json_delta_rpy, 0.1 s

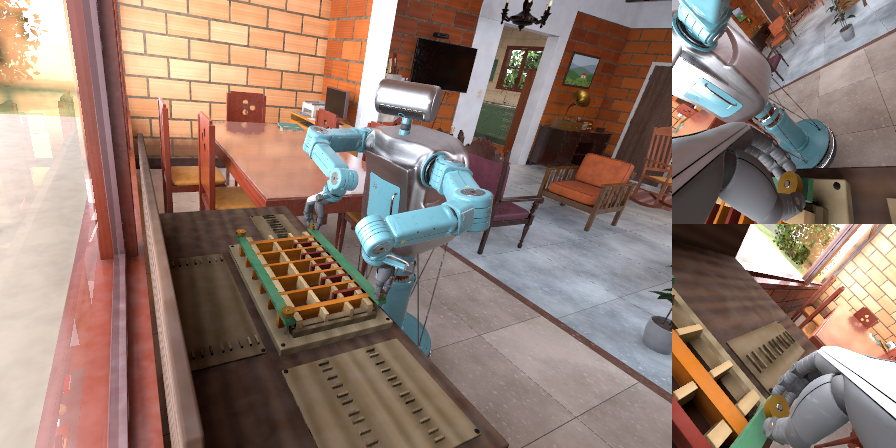R 448 35 69, 1 0 -100, 16 -99 0, 23, tips 15 28 124, 24 66 125, 6 65 125. L 449 448 69, 0 0 -100, 78 63 0, 23, tips 16 -29 124, 24 -66 125, 7 -67 125. Base. Camera 972 1068 586, -47 -79 -40, -88 46 13

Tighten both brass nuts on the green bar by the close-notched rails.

{"right": {"grip": 0.08}, "left": {"grip": 0.08}}
